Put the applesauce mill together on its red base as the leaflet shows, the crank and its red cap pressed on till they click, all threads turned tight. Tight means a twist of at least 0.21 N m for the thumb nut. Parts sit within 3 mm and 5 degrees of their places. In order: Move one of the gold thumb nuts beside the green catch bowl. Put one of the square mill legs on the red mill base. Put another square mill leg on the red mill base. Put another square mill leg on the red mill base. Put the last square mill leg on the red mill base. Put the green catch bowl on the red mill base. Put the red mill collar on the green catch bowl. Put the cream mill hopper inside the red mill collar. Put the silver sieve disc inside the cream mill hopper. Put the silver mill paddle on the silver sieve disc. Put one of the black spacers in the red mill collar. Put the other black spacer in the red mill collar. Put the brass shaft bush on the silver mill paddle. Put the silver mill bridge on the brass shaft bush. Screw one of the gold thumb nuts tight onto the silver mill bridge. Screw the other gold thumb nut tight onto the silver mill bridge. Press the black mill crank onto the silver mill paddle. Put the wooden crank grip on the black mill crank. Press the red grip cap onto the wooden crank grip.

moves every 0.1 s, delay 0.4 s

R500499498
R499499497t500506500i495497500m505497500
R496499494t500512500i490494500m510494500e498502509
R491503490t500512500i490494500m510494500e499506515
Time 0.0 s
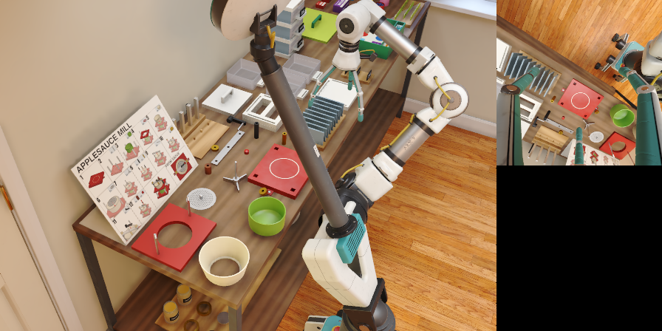C543 R577759599500600500454500411175t500404700i583548700m417548700e647729560

R486511485500499500500t500511500i491495500m509495500e500510522
R482518481500498500500t500507500i496498500m504498500e500514526
R480522479t500513502i483490503m517490503e500516530
R480523478500497500500t500501500i499499500m501499500e498514527
R481524477500497500500t500502499i499500499m501500499e497509520
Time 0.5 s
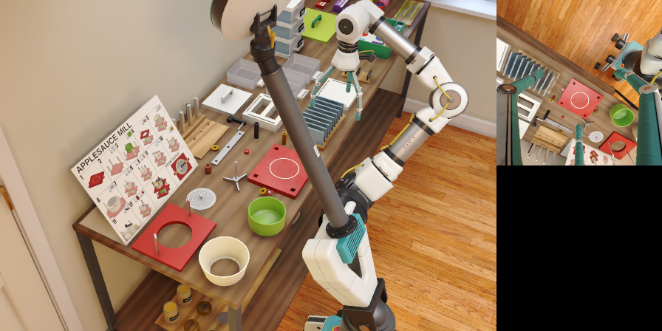C543 R576760598500600500455500411156t500416700i573542700m427542700e647729561

R481524477500496500500t500500499i502501498m498501498
R480525477500496500500t500503500
R480525478499495499500t500504500i497498500m503498500e492502515
R479525479499494499500t500506500i492496501m508496501e489505524
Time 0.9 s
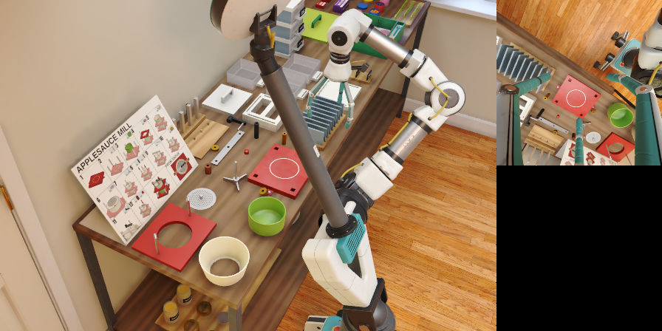C543 R570766592501600500456501410129t500428701i561535702m439535702e647733569

R478525481499493499500t500519500i475486500m525486500e486506527
R476525483499492499500t500502500i498499500m502499500e484502525
R475524485499491499500t500501500i502501499m498501499
R473524487499490499500t500499499i503501499m497501499
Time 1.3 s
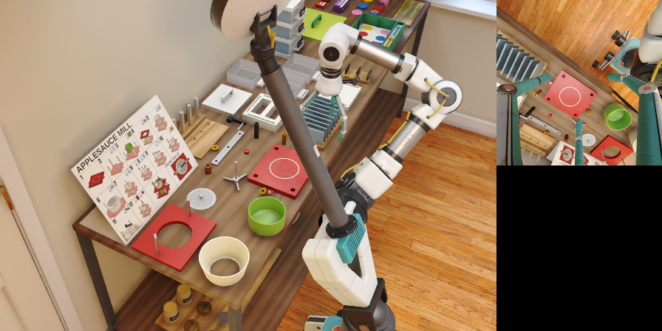C543 R563774585501600501460501408131t500429700i563536700m437536700e646733571

R472523488500489499500i497498499m503498499
R472524489499488499500t500505500i496498500m504498500
R471523490499487499500t500506500i496498500m504498500
R472523490499486499500t500506500i495497500m505497500
